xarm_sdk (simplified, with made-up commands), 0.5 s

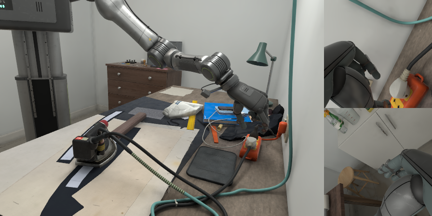R 594 -554 239, 78 49 -39, 33 -85 -41, 114, tips 18 -13 147, 25 124 148, 5 125 149, -15 125 145, -33 123 122. L 627 765 104, -13 41 -90, -90 -44 -7, 29, tips 17 -23 148, 18 -88 149, 7 -52 88, -12 -48 78, -26 -46 71. Camera 1166 246 375, -90 31 -30, 31 95 4
right.set_servo_cartesian([594.2, -554.2, 239.4, -133.4, -55.4, -19.8])
right.set_gripper_position(850)
right.move_thumb(17.8, -12.6, 147.0)
right.move_index(25.1, 124.1, 148.4)
right.move_middle(4.7, 124.6, 149.1)
right.move_ring(-14.9, 125.1, 144.7)
right.move_little(-33.4, 122.9, 122.4)
left.set_servo_cartesian([627.4, 764.9, 104.2, -175.5, 25.2, -62.2])
left.set_gripper_position(215)
left.move_thumb(17.3, -23.0, 147.6)
left.move_index(18.4, -87.7, 149.4)
left.move_middle(7.5, -51.6, 88.1)
left.move_ring(-12.0, -48.2, 78.1)
left.move_little(-25.5, -46.4, 70.8)

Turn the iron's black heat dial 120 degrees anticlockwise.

right.set_servo_cartesian([595.1, -554.2, 295.2, -133.2, -55.4, -20.0])
left.set_servo_cartesian([627.5, 764.0, 160.4, -175.6, 25.2, -62.2])
left.set_gripper_position(213)
left.move_thumb(17.2, -22.6, 147.6)
left.move_index(18.3, -87.4, 149.4)
left.move_middle(7.5, -52.2, 87.8)
left.move_ring(-12.0, -48.2, 78.3)
left.move_little(-25.2, -46.4, 70.9)
